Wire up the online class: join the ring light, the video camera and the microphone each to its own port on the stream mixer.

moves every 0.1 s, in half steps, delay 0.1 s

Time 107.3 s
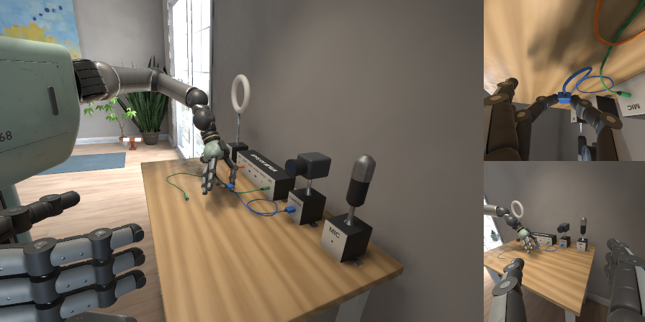C520 R461537300563507577578496437126t500425645i523574647m500574647r477574647e357578251 L492586428544579456572499569014t500517644i523422645m500485646r477414642e405512508

L495506579501440502500t500481492m500527487
L495506577501440502500t500477489m500533482
L496506578501440502500t500481491m500528486e475514503
L499504574502444499500t500477489m500533482
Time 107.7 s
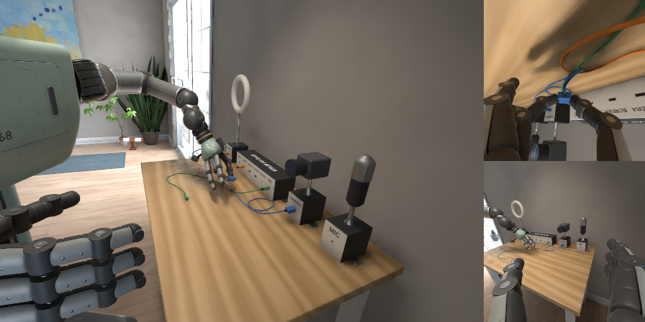C520 R461537300563507577578496437126t500425645i523574647m500574647r477574647e357578251 L491587448559579483529499596014t500517644i523423646m500485646r477414642e393517510

L500504569502448499500t500479490m500530484
L503508559501454502500t500475487m500536479
L512512548501460502500t500476488m500535480
L520516535500466500500t500479491i500501500m500530485r500498499
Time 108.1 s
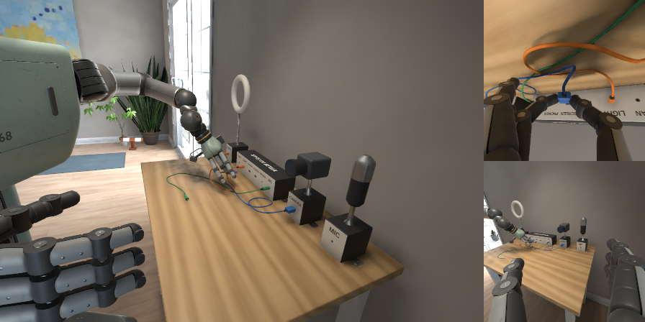C520 R461537300563507577578496437126t500425645i523574647m500574647r477574647e357578251 L492589463561579506491499600014t500517644i523423646m500485646r477414642e395516510

L529522524500470500500t500481492m500527487
L530522515501476502500i500500499
L525518512501482502500m500528486
L515510507500490500500
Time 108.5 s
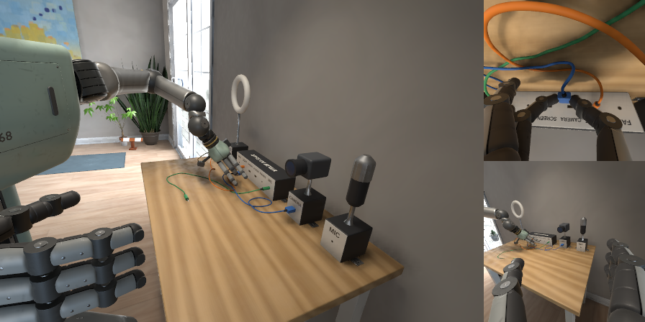C520 R461537300563507577578496437126t500425645i523574647m500574647r477574647e357578251 L499594469558579519471498596015t500517644i523424646m500484646r477412641e408512508

L504502502
L500498500502498499500
hold
L499498498500500500500
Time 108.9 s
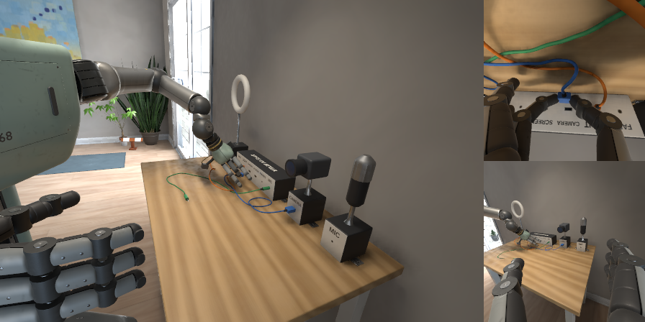C520 R461537300563507577578496437126t500425645i523574647m500574647r477574647e357578251 L500595469558579522467498595015t500517644i523423645m500484646r477412641e410512507

L498498501499500498500
L502496506499500496500
L503494508499502496500
L504494509499502496500
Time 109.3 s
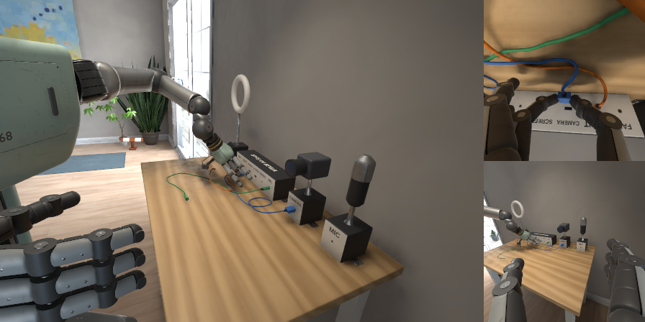C520 R461537300563507577578496437126t500425645i523574647m500574647r477574647e357578251 L501594470559578521468499595015t500517644i523423645m500484646r477412641e408512508

L506494508499500496500
L505494507499500496500
L505494507
L506496505500500497500
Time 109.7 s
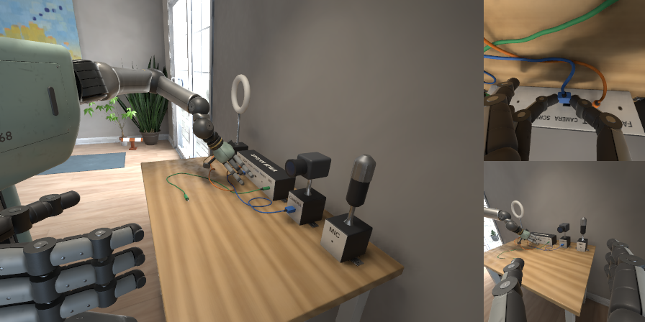C520 R461537300563507577578496437126t500425645i523574647m500574647r477574647e357578251 L502593472561576520468500595015t500517644i523423645m500484646r477412641e405513508

L505496504
L505498504500500497500
L508498504
L505498504
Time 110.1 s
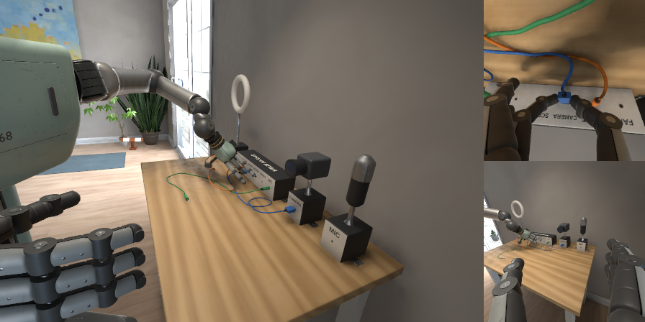C520 R461537300563507577578496437126t500425645i523574647m500574647r477574647e357578251 L504593473563575521468501595015t500517644i523423645m500484646r477412641e405513508

L505498504
L505498504
L504498502
L504498502t500479490i500499500m500530484r500499499
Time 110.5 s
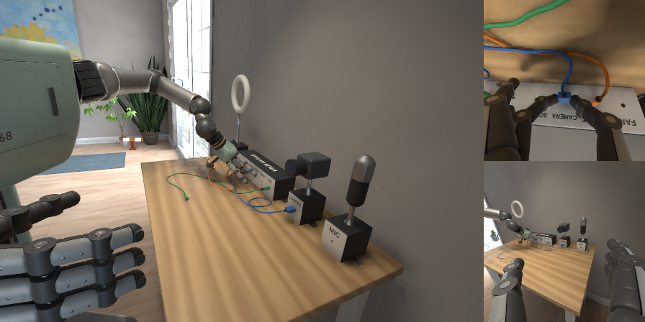C520 R461537300563507577578496437126t500425645i523574647m500574647r477574647e357578251 L505593474563575521468501595015t500517644i523423645m500484646r477412641e406513508

L504498502t500475487m500536479
L506498501t500471484m500540474
L507498503t500468482m500545469r500502501
L507498503t500466478m500548463r500504502
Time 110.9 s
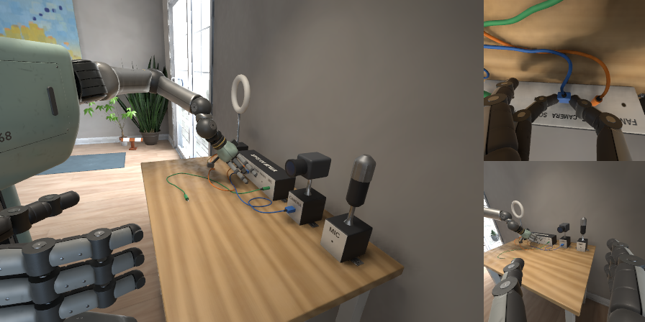C520 R461537300563507577578496437126t500425645i523574647m500574647r477574647e357578251 L505593474563575521468501595014t500516644i523422645m500484646r477412640e406513508

L508498504t500463475m500552457
Lr500504502
L511498505t500464476r500504502
Lr500504502
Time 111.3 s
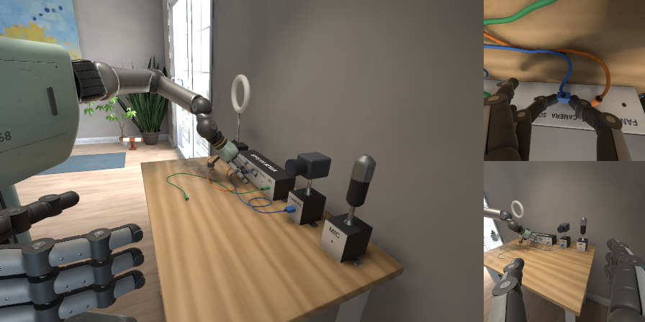C520 R461537300563507577578496437126t500425645i523574647m500574647r477574647e358578251 L506593474562575520468501595013t500515643i523422645m500484646r477416642e407513508

L513498505
L513498505t500465477r500503501
L515498507
L517498507r500503501
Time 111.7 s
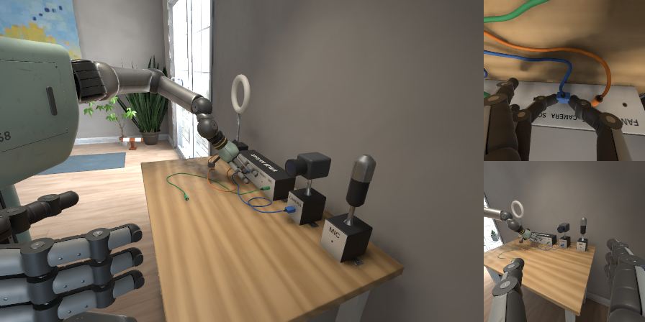C520 R461537300563507577578496437126t500425645i523574647m500574647r477574647e358578251 L506593474562576520468500595013t500515643i523422645m500484646r477420644e407513508

L517498507
L520498508
L521500509
L523500508
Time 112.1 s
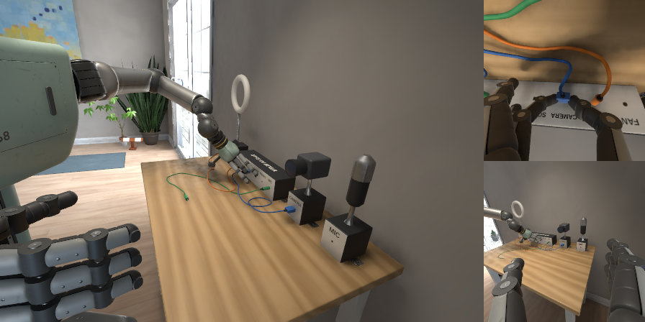C520 R461537300563506577578496437126t500425645i523574647m500574647r477574647e358578251 L506593475562576520468500595013t500515643i523422645m500484646r477422645e407513508

L523500508
hold
L522498507
hold
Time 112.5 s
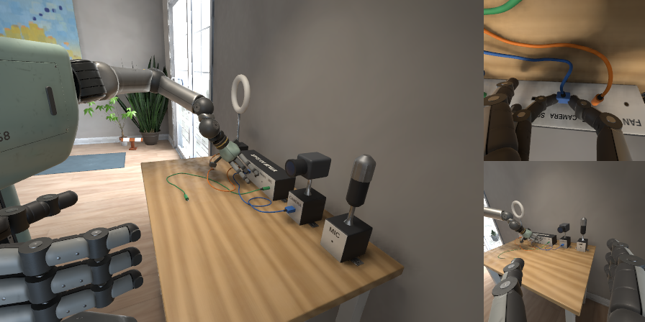C520 R461537300563506577578496437126t500425645i523574647m500574647r477574647e358578251 L507593475562576520469500595013t500515642i523422645m500484646r477422645e408513508

hold
L518496505
L514496502
L511496502
L507496500
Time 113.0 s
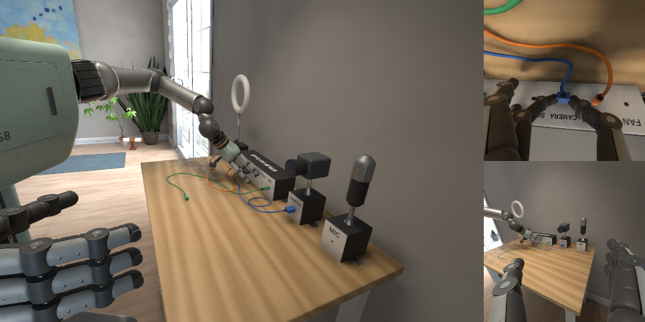C520 R461537300563507577578496437126t500425645i523574647m500574647r477574647e358578251 L507593475562576520468500595013t500515643i523422645m500484646r477422645e407513508

L503496498
L500496497
L497496495
L494496495
